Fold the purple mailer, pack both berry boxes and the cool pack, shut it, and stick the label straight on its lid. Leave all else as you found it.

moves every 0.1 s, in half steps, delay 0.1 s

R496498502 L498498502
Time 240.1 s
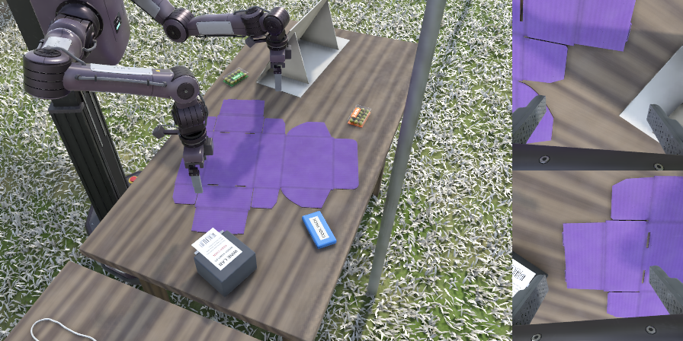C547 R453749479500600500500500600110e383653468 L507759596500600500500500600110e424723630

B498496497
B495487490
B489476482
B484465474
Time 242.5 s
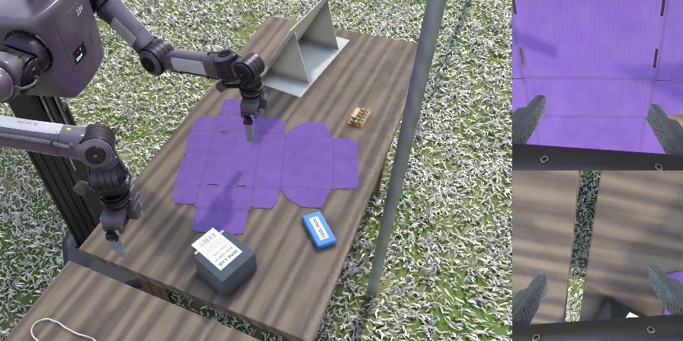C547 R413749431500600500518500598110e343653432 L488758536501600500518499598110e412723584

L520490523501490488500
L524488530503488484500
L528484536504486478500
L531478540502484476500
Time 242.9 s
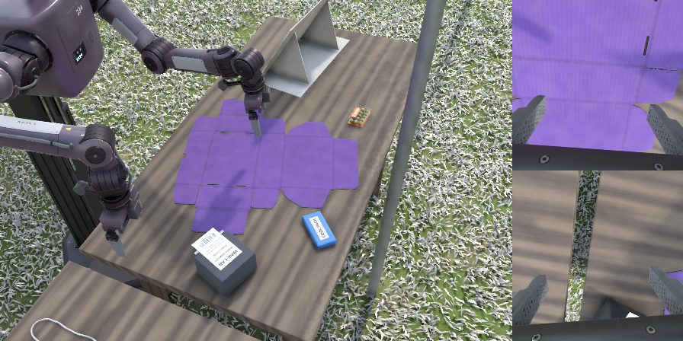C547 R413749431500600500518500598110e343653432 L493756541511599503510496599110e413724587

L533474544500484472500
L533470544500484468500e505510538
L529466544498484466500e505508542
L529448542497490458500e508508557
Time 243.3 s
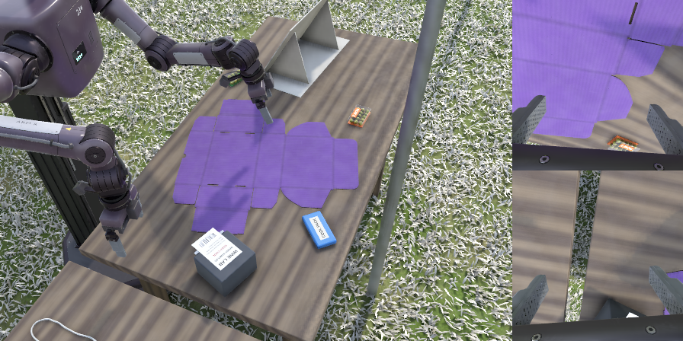C547 R413749431500600500518500598110e343653432 L500751550532595506497495600110e413728596

L529420516500512446500e517500569
L523392463508548440500e533478568
L508380414524578444500
L488390389540592447500
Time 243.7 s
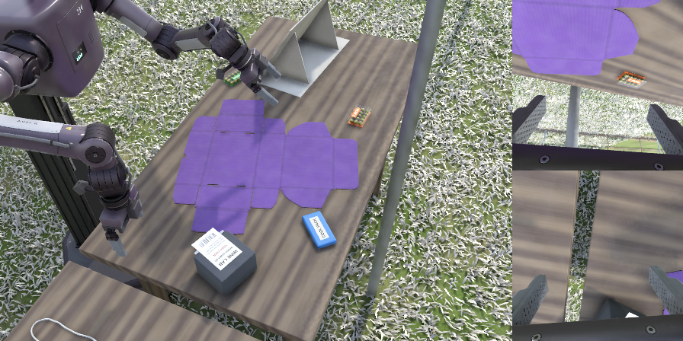C547 R413748431500600500518500598110e343653432 L506731548568573496516490598110e417727611

L466418387552598449500
L447448400559598454500
L431480421563596460500e537432539
L420514444567592465500e533428542
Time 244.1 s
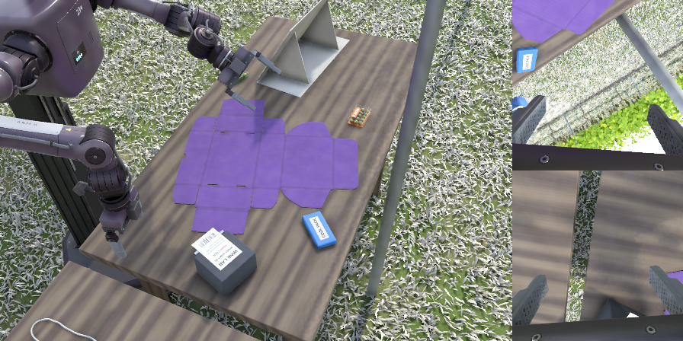C547 R413749430500600500518500598110e343653432 L499716526578554469560447560110e428713620

L418544472570588469500e527424544
L420566502570584475500e519426543
L424582533569578483500e513428543
L427592563569572491500e507430539
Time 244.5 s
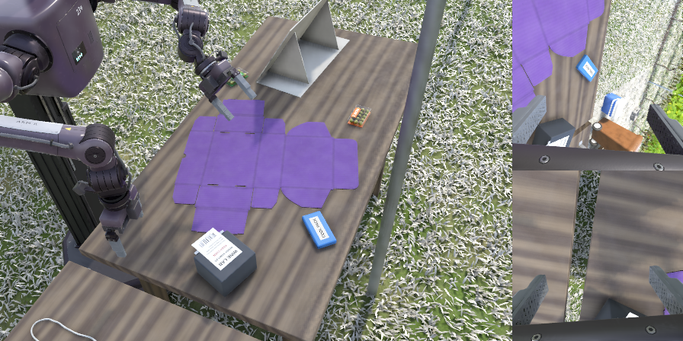C547 R413749431500600500518500598110e343653432 L479728520560562449555422470110e433697630

L432590585564568498500e501434538
L437586602558562504500e495440540
L440576612551554510500e492444535
L442566618547546513500e490450531
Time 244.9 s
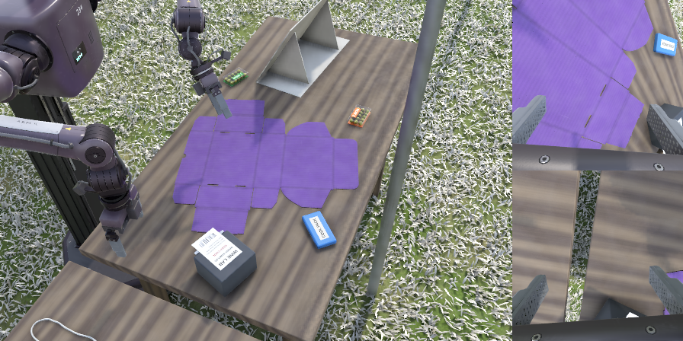C547 R413749431500600500518500598110e343653432 L465748540537584460526450417110e433683641

L444554616541540517500e490456529
L446542611535536518500e488460525
L449532603529530518500e486468525
L454522589523524518500e489474517
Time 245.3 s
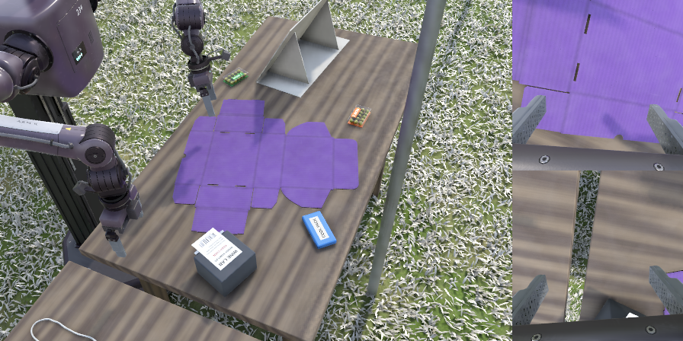C547 R413749431500600500518500598110e343653432 L454759562518596477505476403110e430673649

L459516573519520517500e491478513
L466512558515514515500e493482512
L475506544509510511500e493488508
L482502529505506508500
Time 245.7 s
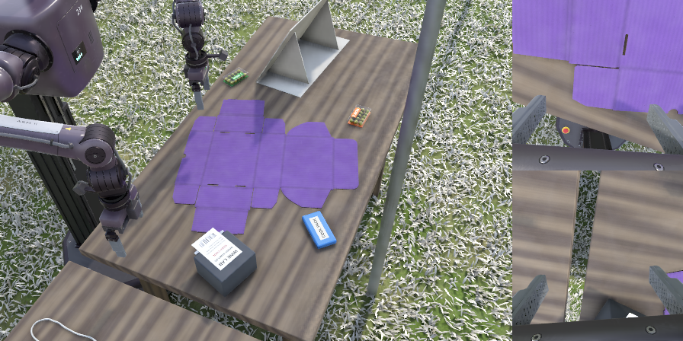C547 R413749431500600500518500598110e343653432 L445763579503599490492491401110e428668653

L489502515
hold
hold
hold
hold
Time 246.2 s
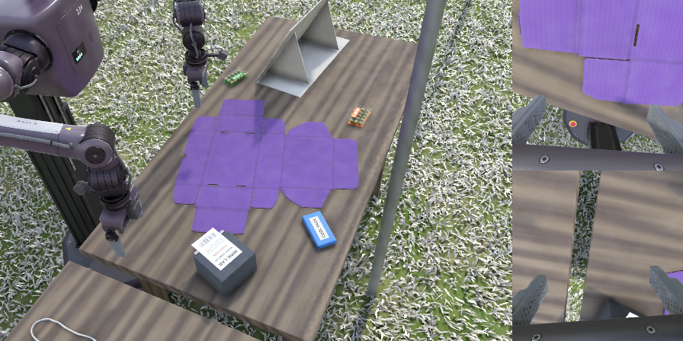C547 R413749431500600500518500598110e344653432 L442763583499600493490493401110e427667654

R494498502500498500500 L498498502500502500500
R492500501502496498500
R490504499502494498500
R488506499502492498500
R486508501504490498500
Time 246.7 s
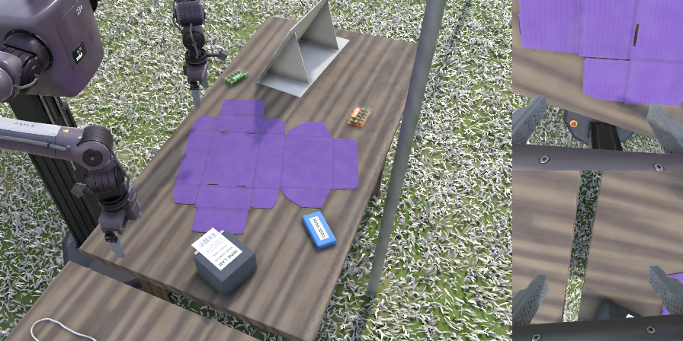C547 R412749430501600501515499599110e342654432 L442763583499600493489493401110e427667654

R486508505504486496500
R483512507504482496500
R483516509506480496500
R485518515508478495500
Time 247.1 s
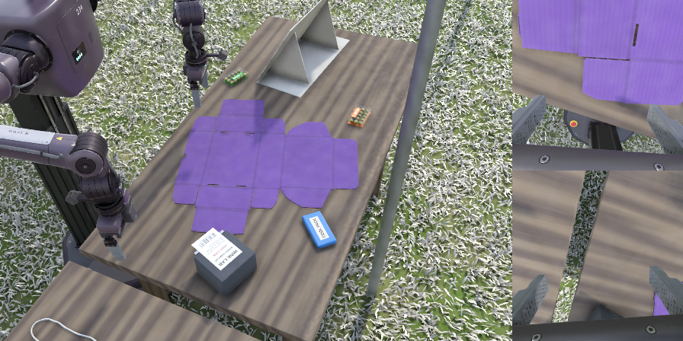C547 R410752430502600504506495600110e338658431 L442763583499600493489493401110e427667654

R488520521508474495500e488524497
R490524527509472493500e486540495
R494528536511468491500e486544495
R499528544511462491500e496548496
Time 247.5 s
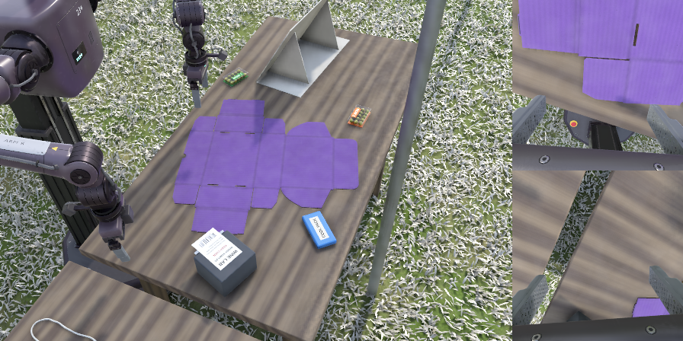C547 R408757434505599512484488598110e334663430 L442763583499600493489493401110e427667654

R504530552511460489500e500554496
R512526559511456487500
R518524565511452485500
R519524573511450485500e518554497
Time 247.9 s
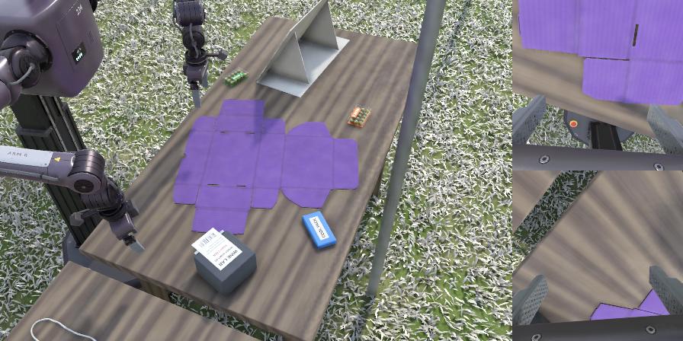C547 R410764445508597523453483587110e334672429 L442763583499600493489493401110e427667654

R525520578509446483500e526552500
R528514582507442480500e538546501
R528510584506438478500e540542503
R530506584506436478500e550532503
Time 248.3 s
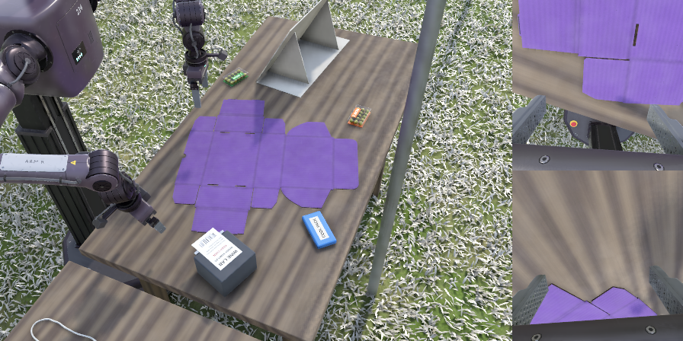C547 R415769462509594534420486559110e339683429 L442763583499600493489493401110e427667654

R528502582504436478500e554526506
R527498578500436476500e554516506
R521498574498434476500e560510508
R521492568496434478500e563506510
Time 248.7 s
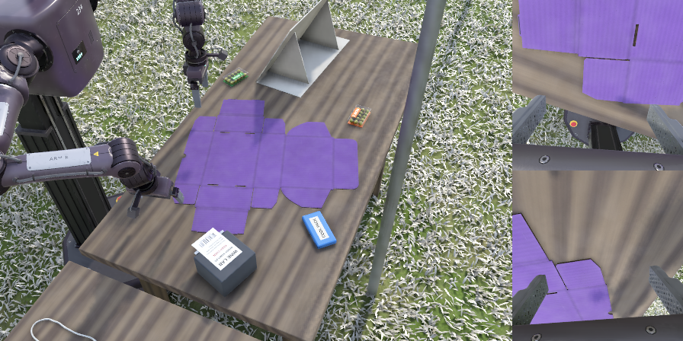C547 R422770480506592540401501512110e350688430 L442763583499600493489493401110e427667654

R518490561496436478500e565498513
R514490551493436479500e561488512
R511490541489438479500e561482514
R510490531487442481500e553476514
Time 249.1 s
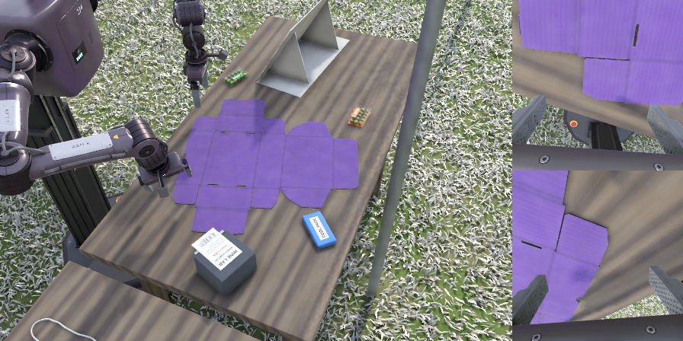C547 R427769493501593538409517462110e363687432 L442763583499600493489493401110e427667654

R509492521487444483500e553470516
R509492513487446485500e545470515
R508490507487450487500e543470517
R506490500485454489500e539464517
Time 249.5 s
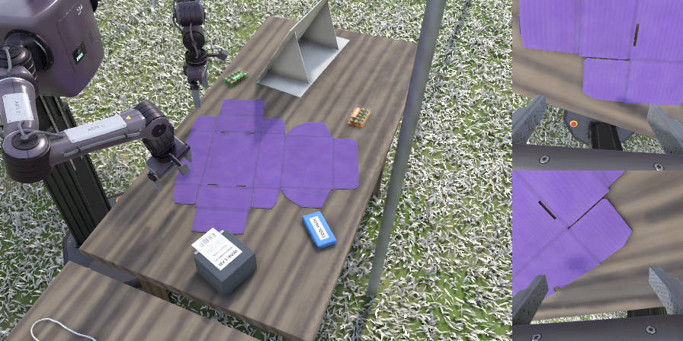C547 R429767498499596528438522425110e373681435 L442763583499600493489493401110e427667654

R506492494485460489500e533466514
R505490490487464491500e525470514 Le500502498
R505490490488468493500e521470512
R505492488488472495500e523474516
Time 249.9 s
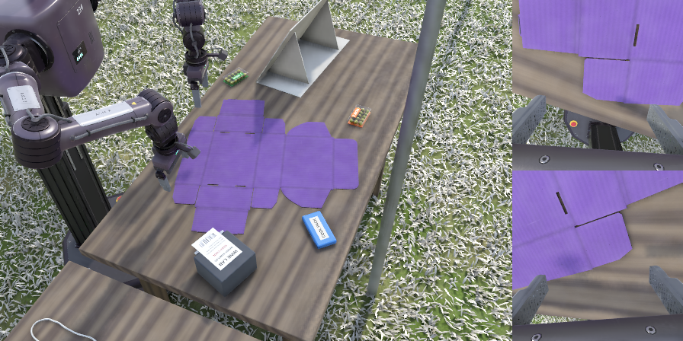C547 R431765497499599517467516407110e380673438 L442763583499600493489493401110e427667654

R505492488488478495500e519476513
R503494488490482497500e515482511
R501494492494486498500e510488507
R500496494496492498500e508490507
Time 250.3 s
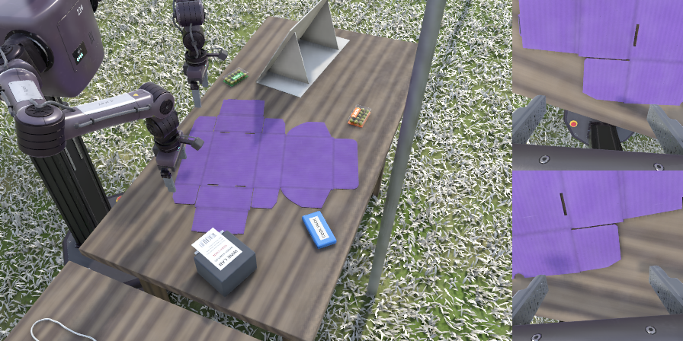C547 R432764495500600509485509401110e383668440 L442763583499600493489493401110e427666654

hold
R498498500
R498496502500500500500
hold
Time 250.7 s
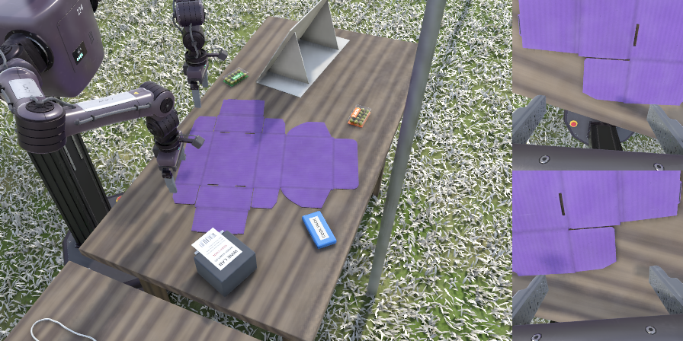C547 R433764494501600507489507401110e383666441 L442763583499600493489493401110e427666654

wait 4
R496498500
hold
hold
hold
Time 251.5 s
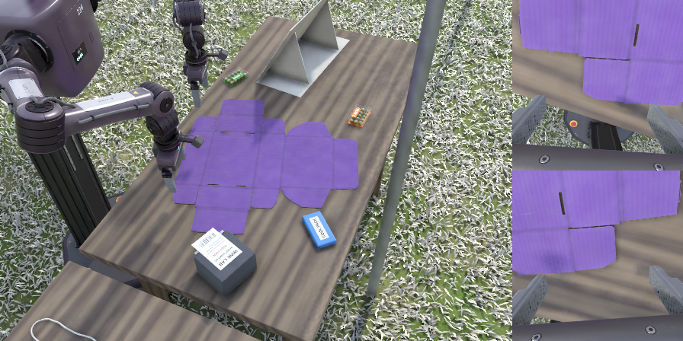C547 R432763494501600507489507401110e383666441 L442763583499600493489493401110e427666654

R498506502e504510502 L498508500e502510496
R498522502e504524502 L498522500e502526496
R498536500e504538502 L498536502e502538498
R500538500e504540502 L500540502e502540498
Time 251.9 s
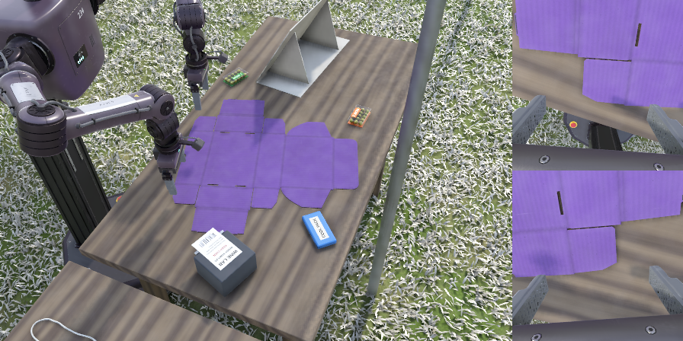C547 R432767494501600507489507401110e383669441 L442767583499600493489493401110e427669654

R498532500e504536502 L500532500e500536498
R498520502e504522502 L498518500e500522500
R498504502
hold
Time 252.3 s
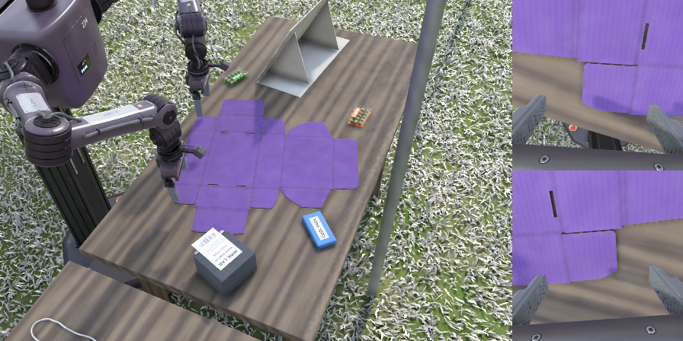C547 R433773494501600507489507401110e383676441 L443773583499600493489493401110e427676654

hold
R498500500
R498500500500500500460 L498500502500500500460
R498516498 L496516500
R499542492 L496542496
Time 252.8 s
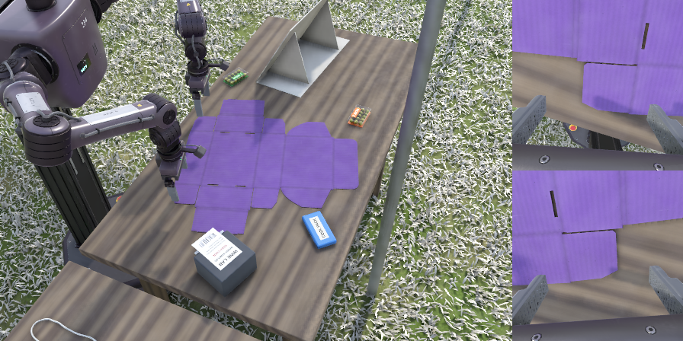C547 R433773494501600507489507401110e383676441 L442773583499600493489493401110e427676654

R498560494 L499558492
R498564500 L499562490
R500552504 L497552492
R500534504 L496534498
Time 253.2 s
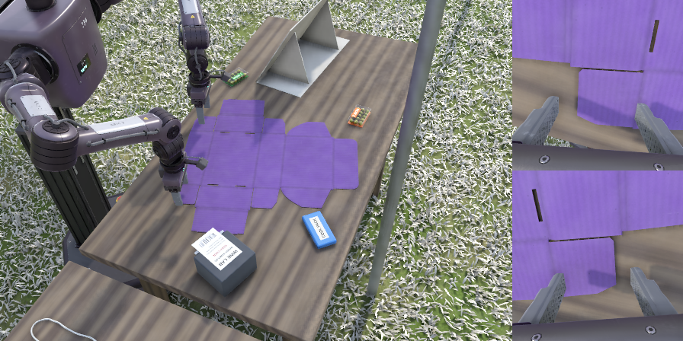C547 R433785493500600507489507401070e386681442 L442785581499600493489493401075e429682651

R496518504 L496516500
L498506500
L498506500500498500500
hold
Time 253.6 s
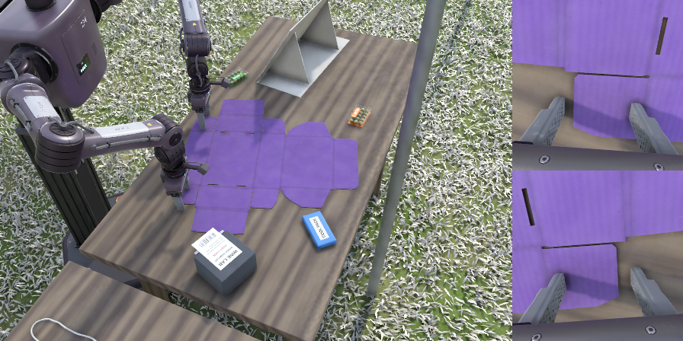C547 R433789493501600506489506401070e387683443 L442789581500600494489494401070e430684649

R496506502502500500500
R497506508 L496504496
R499504516 L497504488
R498504524 L495502480
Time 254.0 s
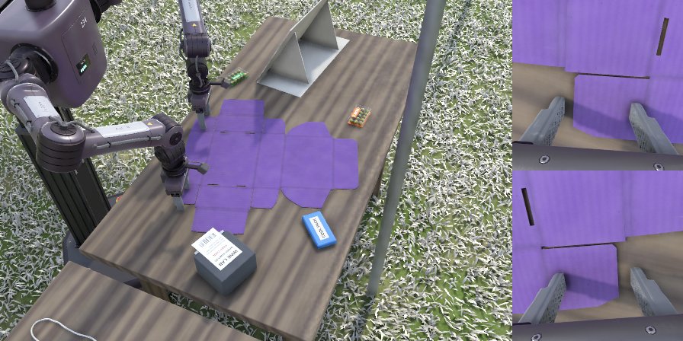C547 R433789493501600505489505401071e388683443 L442789581500600495490495401070e431684648

R500504528 L496502472
R498502524 L497502480
R499500516 L497500488
R497496514 L497496492
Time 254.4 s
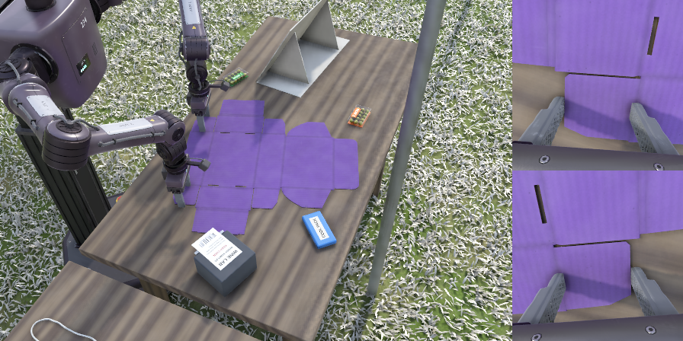C547 R433789496501600504489504401071e390684445 L442789578500600496490496401071e432685645

R497492514 L497492492
R491492515 L494490496494502500500
R481492521504502498500 L488492499494506500500
R466494530504506498500 L481494507496508500500e495494512
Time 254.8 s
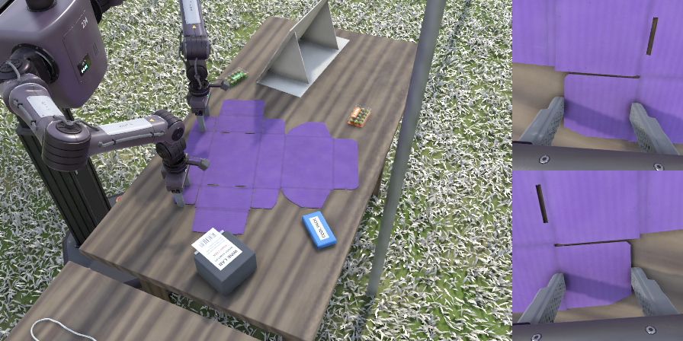C547 R433789497501600505489505401071e389684444 L442789578499600495489495401071e432685646

R453496535504510500500 L475496512496510500500e493494516
R453496535504510500500 L475496510496510502500e491498517
R462496531504506498500 L479496507496508502500e491500513
R478492523506504498500 L488492501494504500500e493494512
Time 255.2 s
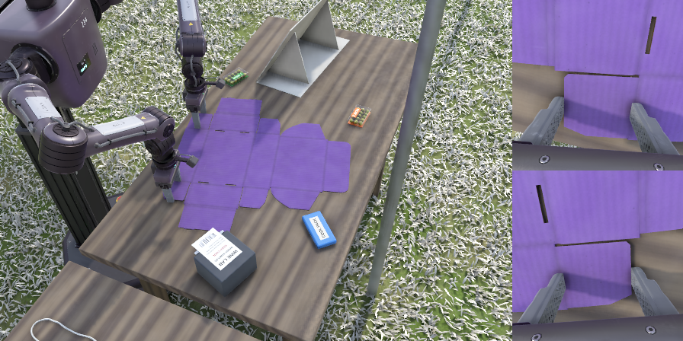C547 R424789501501600505483505402072e388684443 L438788582499600495483495402071e430684650

R491486515 L494484496e493496512
R499478512508500499500e494488496 L497478490492500501500e493492512
R501476512 L495476488e495492508
R501474516508500499500 L495474486492502501500
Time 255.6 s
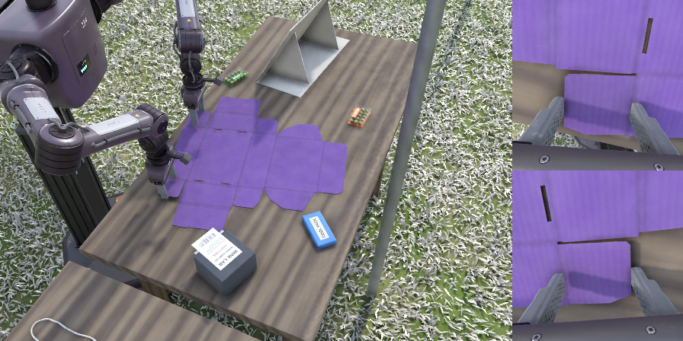C547 R421786503501600507481507402071e386684442 L436786583499600493481493402071e428682652

R501472518508500499500 L495474486
R501478516 L495478486494500502500
hold
hold
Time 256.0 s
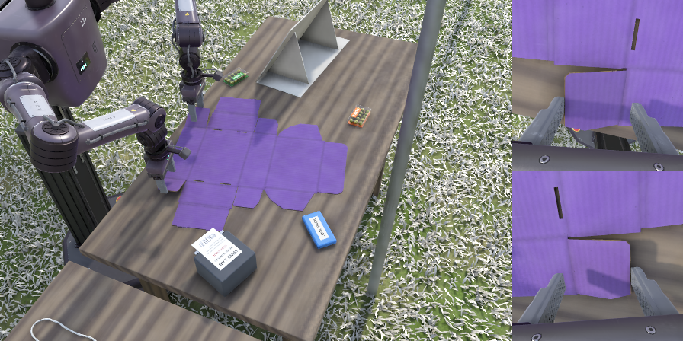C547 R421781504502600509481509402071e385681441 L436781582498600491481491402071e427680654

R499500508 L496500494
R496502496508500499500 L498502506492500501500
R495508482510498497500 L499508516490500501500
R493526481508498499500 L499526520492500501500
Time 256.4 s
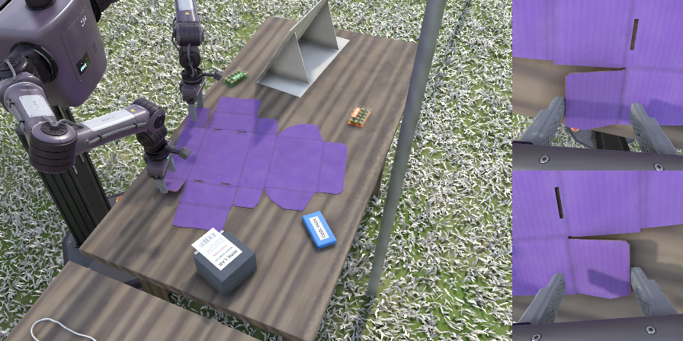C547 R421781504502600510481510402071e383681440 L436781582498600491481490402070e426680656

R495540490506500498500 L497540512494500502500
R500526504506500498500 L498528498492500501500
R503500514510500499500 L497502486490500501500
R503474518520500495500 L495474482480500503500
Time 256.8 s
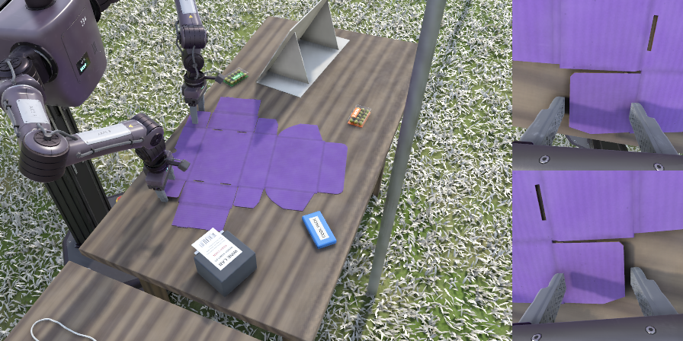C547 R420788502503599516482516403070e379685438 L436788584496599484481483403070e424684659

R499456520530502494500 L493454481470500504500
R500446528537500493500 L492446473462500505500
R503450536541498491500 L490450465459500507500
R507456545541500493500 L491456459461500507500
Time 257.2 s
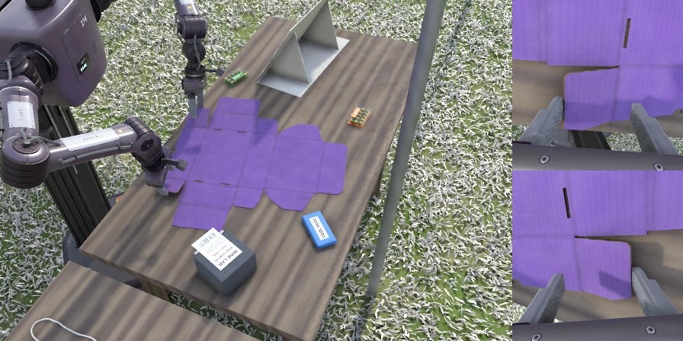C547 R421780505507594534482535408071e368684433 L435780581494593465483464408070e415684669

R509460549536500495500 L491460453463500507500
R510472557532500494500 L490472445468500506500
R510488561526500494500 L488488441474500504500
R508506557520500495500 L488506443478500504500e519516483
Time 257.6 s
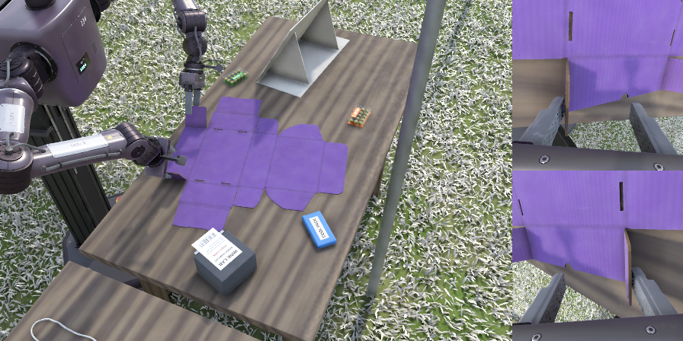C547 R423772516511580558485559421070e362686431 L434772571489580442485441421070e410686673

R507524551516500497500e535518510 L489524449484500503500e526520476
R505538540512500499500 L491538459488500501500e528526472
R504542530508500499500 L492544471492500501500
R501530516 L493530485
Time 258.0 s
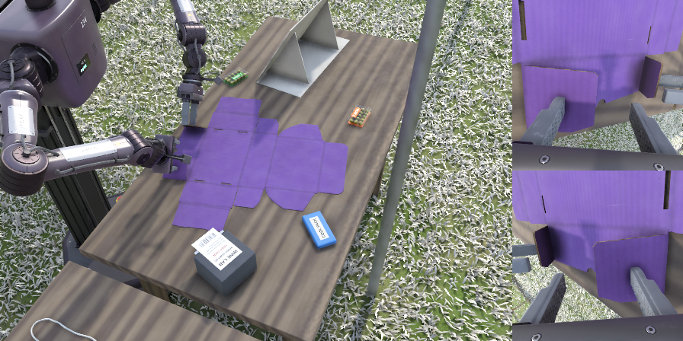C547 R425776527513572568487569429070e368690433 L432776559487572432486430430069e415690669

R498510506
hold
hold
R497492482488500501500 L505492518514500499500
